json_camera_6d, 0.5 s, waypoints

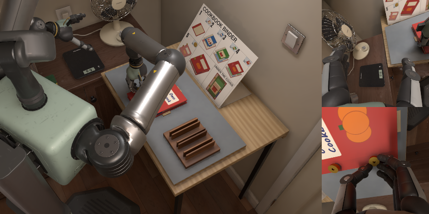R -105 -97 1470, 0 59 81, -93 29 -22, 8, tips 0 -16 144, 23 13 146, 0 10 146, -23 9 146. L -329 -320 1365, 60 -10 80, 35 92 -15, 126, tips 0 76 145, 23 -74 147, 0 -74 147, -23 -74 147. Base. Camera 1195, 0 -59 -81
{"right": {"position": [-0.105, -0.097, 1.470], "rotation": [0.366, 0.750, -0.551, -0.931, 0.295, -0.217], "gripper": 0.008, "thumb": [0.000, -0.016, 0.144], "index": [0.023, 0.013, 0.146], "middle": [0.000, 0.010, 0.146], "ring": [-0.023, 0.009, 0.146]}, "left": {"position": [-0.329, -0.320, 1.365], "rotation": [0.721, -0.372, -0.585, 0.354, 0.923, -0.151], "gripper": 0.126, "thumb": [0.000, 0.076, 0.145], "index": [0.023, -0.074, 0.147], "middle": [0.000, -0.074, 0.147], "ring": [-0.023, -0.074, 0.147]}, "base": [0.000, 0.000, 0.000]}

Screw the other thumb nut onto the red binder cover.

{"right": {"position": [-0.090, -0.096, 1.469], "rotation": [-0.636, 0.622, -0.457, -0.771, -0.514, 0.375], "gripper": 0.000, "thumb": [0.000, -0.012, 0.143], "index": [0.023, 0.010, 0.145], "middle": [0.000, 0.008, 0.145], "ring": [-0.023, 0.009, 0.146]}, "left": {"position": [-0.329, -0.320, 1.365], "rotation": [0.725, -0.365, -0.584, 0.351, 0.925, -0.144], "gripper": 0.126, "thumb": [0.000, 0.076, 0.145], "index": [0.023, -0.074, 0.147], "middle": [0.000, -0.074, 0.147], "ring": [-0.023, -0.074, 0.147]}, "base": [0.000, 0.000, 0.000]}
